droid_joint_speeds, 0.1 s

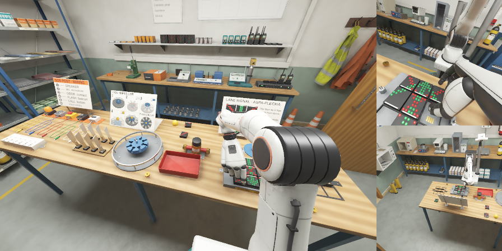R joints -11 21 99 -55 127 155, 452 -9 76, -1 -37 -93, -100 -1 1, 44, tips 22 22 177, 21 111 178, 9 62 105, -14 57 92, -30 56 84. Torso joints 453. Base. Camera 26 177 655, 79 18 -59, 23 -97 0

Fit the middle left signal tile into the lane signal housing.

[0.17, 0.14, -0.28, -0.58, -0.01, -0.65, 0.65, 0.000, 0.000, 0.000, 0.000, 0.000, 0.000, 0.000, 0.000, 0.000, 0.000, 0.000, 0.000, 0.000, 0.000, 0.000, -0.001, 0.000, 0.000, 0.00]
